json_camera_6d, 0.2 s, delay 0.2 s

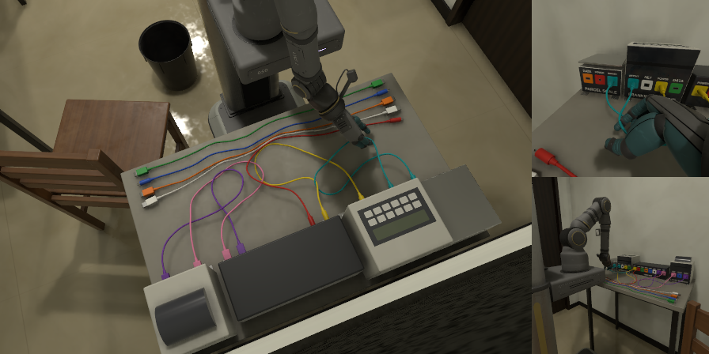R 257 -103 1016, 69 13 71, 19 92 -35, 7, tips 13 26 104, 13 55 106, 5 37 63. Base. Camera 974, -5 -35 -94
{"arm": {"position": [0.257, -0.103, 1.016], "rotation": [0.697, -0.380, -0.608, 0.193, 0.916, -0.352], "gripper": 0.007, "thumb": [0.013, 0.026, 0.104], "index": [0.013, 0.055, 0.106], "middle": [0.005, 0.037, 0.063]}, "base": [0.000, 0.000, 0.000]}

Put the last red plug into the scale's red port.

{"arm": {"position": [0.258, -0.105, 1.016], "rotation": [0.698, -0.380, -0.607, 0.193, 0.916, -0.352], "gripper": 0.006, "thumb": [0.013, 0.026, 0.104], "index": [0.013, 0.051, 0.105], "middle": [0.005, 0.037, 0.062]}, "base": [-0.038, 0.055, 0.000]}
